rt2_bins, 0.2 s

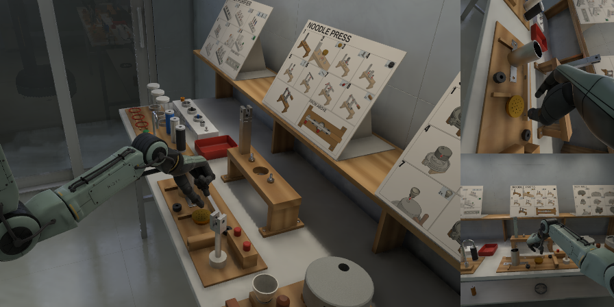R 547 205 81, 40 -25 -88, 57 82 3, 19, tips 20 30 149, 20 83 150, 8 52 89, -14 48 80. Camera 280 -692 746, 32 81 -49, 94 -35 2

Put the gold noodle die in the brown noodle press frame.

0 118 127 118 128 127 143 181 128 122 128 128 133 128 128 128 128 128 128 128
